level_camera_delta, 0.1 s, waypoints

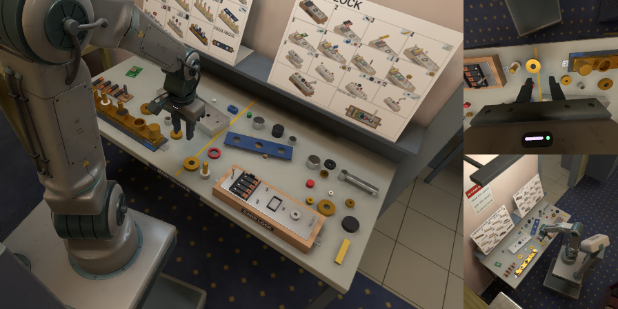R -69 610 612, 2 100 4, -84 0 55, 34. Base. Camera 745, 8 75 66, 99 -11 0

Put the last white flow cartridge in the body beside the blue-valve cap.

R560521457503500498500 B500500500
